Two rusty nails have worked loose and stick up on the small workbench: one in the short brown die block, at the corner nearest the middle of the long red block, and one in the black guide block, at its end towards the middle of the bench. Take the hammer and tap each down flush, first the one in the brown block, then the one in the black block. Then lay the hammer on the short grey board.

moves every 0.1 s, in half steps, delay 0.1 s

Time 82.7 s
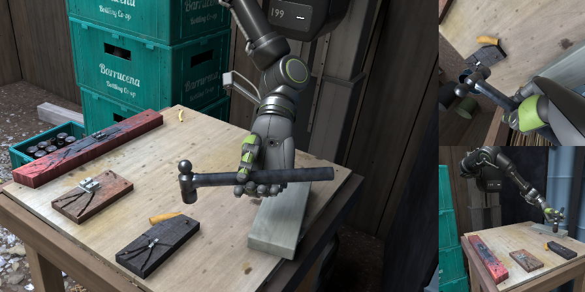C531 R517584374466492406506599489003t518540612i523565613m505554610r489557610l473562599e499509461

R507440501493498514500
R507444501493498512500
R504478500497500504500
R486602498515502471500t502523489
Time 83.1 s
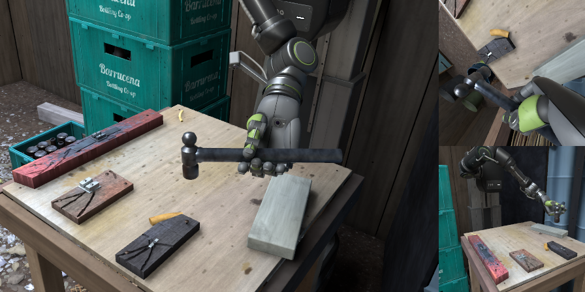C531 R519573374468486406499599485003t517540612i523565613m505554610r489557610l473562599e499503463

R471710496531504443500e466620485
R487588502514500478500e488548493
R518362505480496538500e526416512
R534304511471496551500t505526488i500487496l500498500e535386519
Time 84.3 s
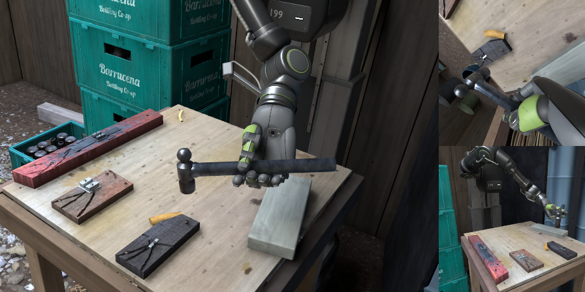C531 R518574374467486406501599485002t518541611i525565613m505554610r489557610l473562599e499503463

R467702491529504444500t502520491e461616483
R474662497523504456500
R507442506492498517500
R534306511474496552500t505525488i500487496l500498500e535386517
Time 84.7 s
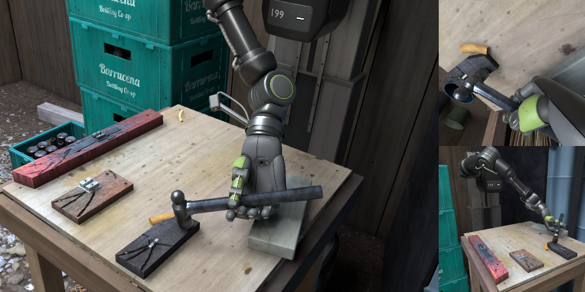C531 R514596373465503407520598496003t515539612i524562613m505554610r489557610l472563600e496516461

R527350510479498541500t502523489i500483495l500499500e531418514
R502510504501500497500t502522490l500498500e501506497
R472676493526504452500e468598484
R471686494527504450500e468610484
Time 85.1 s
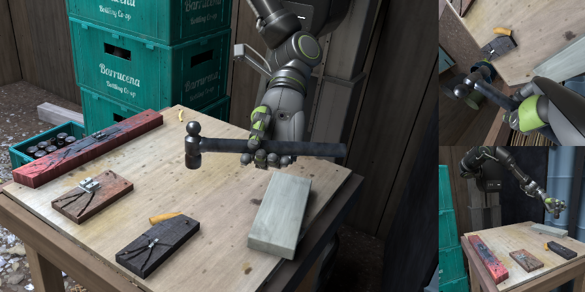C531 R519573374468486406500599485003t517541612i526565613m505554610r489557610l473563599e500503463

R501490502497500504500e501492502
R527314510472496549500t504525488i498486496e532394516
R529330510475496545500e533404518
R508472507498500510500
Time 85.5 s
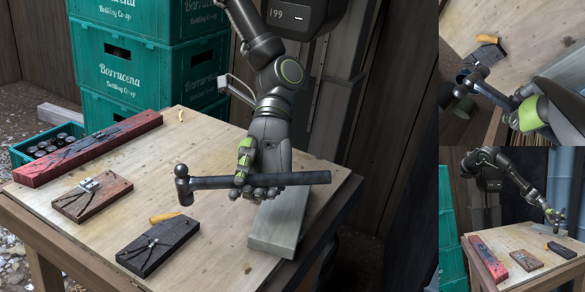C531 R517578373467489406505599487003t517540612i526564613m505554610r489557610l473562599e499506462

R479646492523502460500
R468706493531504443500t503522490
R492542502506500490500e494520496
R523330507475496545500e535396514
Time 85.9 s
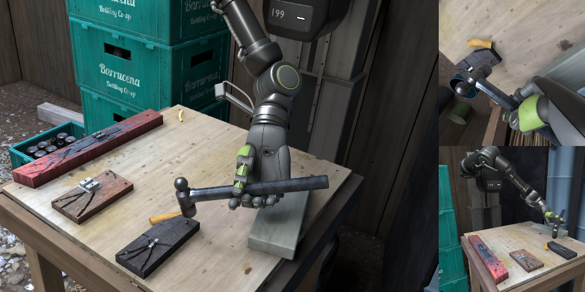C531 R515595373465503406519598496002t517540612i526564613m505554610r489557610l472563599e496516461

R534316511474496548500t504524489
R515434508491500518500i497483495
R483614497517504470500t503522489
R465718492532504441500l500498500e458630482
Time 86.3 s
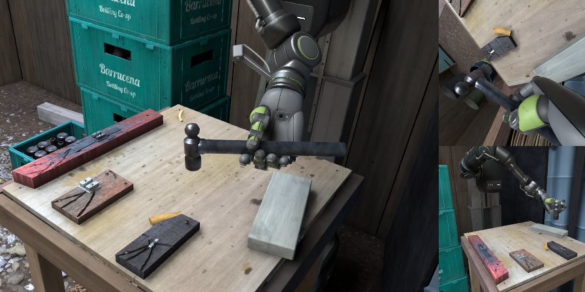C531 R519571375468485406498599484002t518541612i526565613m505554610r489557610l473562599e500502463

R489582501512500479500e486544493
R520354506479496539500e528410513
R536304510473496550500t504525488i499488496e537388518
R518402509t502522490i499483495e520448510
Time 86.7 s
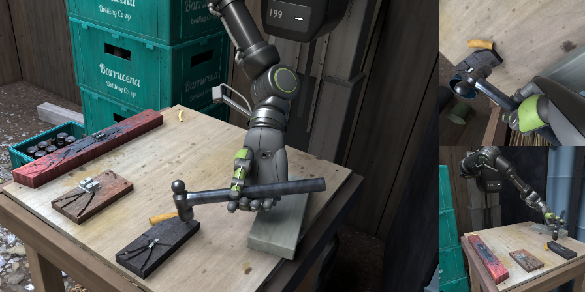C531 R516584373467493406509599490002t518541611i524565613m505554610r489557610l473561599e498508462

R489580501512502479500e486546489
R467710491530504442500t501521491e464624480
R478656500522502458500
R505478506498498505500
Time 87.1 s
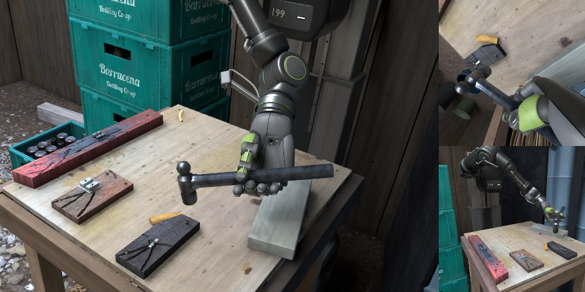C531 R516591373465500406516599494002t518541612i524565613m505554610r489557610l473561599e497513461

R523402511487498524500t506529486i500490496l499496500
R516428506t504525487i499486495
R504480503498500505500t503524488i499485495l499498500
Rt501519491m500499500
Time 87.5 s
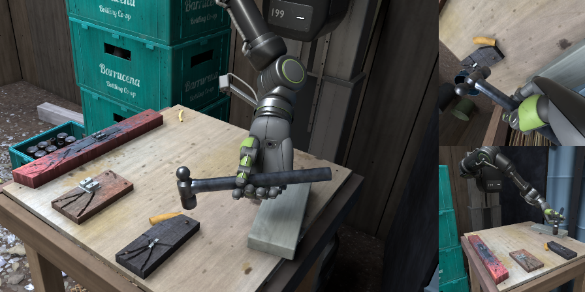C531 R517585374466495406511599491000t518543611i524564613m505554610r489557610l473562599e498509462

R500496500
hold
hold
R503486501500500504500
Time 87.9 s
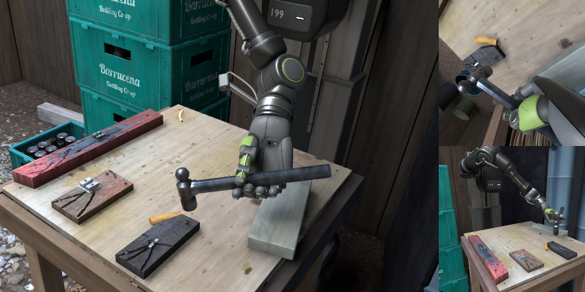C531 R517585374466495406510599491001t518543611i523565613m505554611r489557610l472562599e498509462

R504470500500500509500t500519491i500483495m500498499l501498500
R506450499499498516500
R507436501499498521500e521456508
R507438501500498520500e522456509
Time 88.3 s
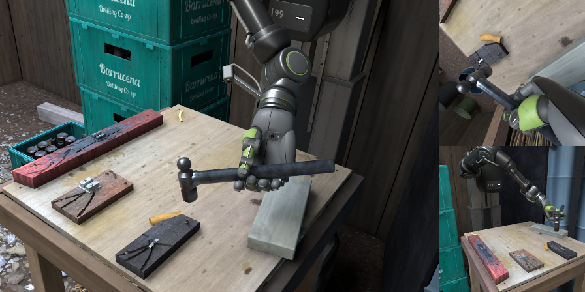C531 R517580374467493406505599491000t518543611i525565613m505554611r489557610l473561599e499506462

R507452501501498515500
R492558497516500486500l500499500
R472698493535504448500
R479642499523502465500e477578484
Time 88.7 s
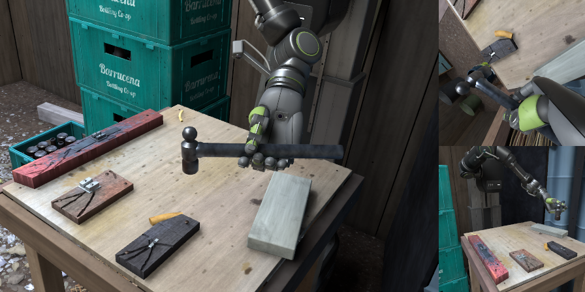C531 R518575373468494405500600494001t517542611i525564613m505554611r489557610l473562599e501502463

R509418505486498522500e518448509
R532304511468496550500t502521490i498486496l500497500e537388522
R526360512480498536500e528426518
R499530503506502493500e496518495
